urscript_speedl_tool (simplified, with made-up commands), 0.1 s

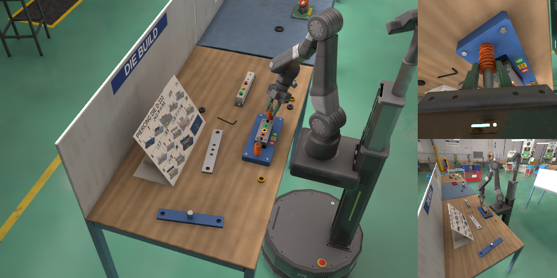R 273 1408 1540, -33 90 -29, 66 0 -75, 31. Base. Camera 1493, -1 72 70, 100 2 0

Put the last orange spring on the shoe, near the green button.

speedl(in_tool([0.003, -0.002, 0.000, -0.02, 0.04, 0.00]), a=5)
rq_move(153)
set_base([0.000, 0.000, 0.00])
